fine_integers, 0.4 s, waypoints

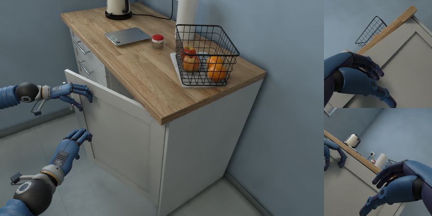R 530 379 313, 1 74 -68, 16 67 73, 56, tips 15 6 144, 23 77 142, 6 77 142, -10 77 138. L 406 666 248, 62 28 -74, -66 -32 -68, 55, tips 15 -7 144, 23 -77 142, 6 -77 142, -10 -76 137. Camera 863 -65 940, -10 75 -66, 98 17 5
52992,37897,31324,-2387,-28149,-12357,5616,1455,554,14359,2286,7656,14181,615,7685,14216,-1026,7743,13750,40590,66559,24798,-20879,13198,-5344,5521,1507,-657,14364,2331,-7653,14227,624,-7701,14198,-1032,-7641,13692

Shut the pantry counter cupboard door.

53029,37902,31311,-2454,-28135,-12361,5612,1442,606,14335,2308,7745,14267,627,7637,14162,-1024,7757,13754,44069,72748,24701,-21258,11287,-4734,5529,1487,-521,14335,2338,-7588,14218,621,-7643,14186,-1078,-7754,13707
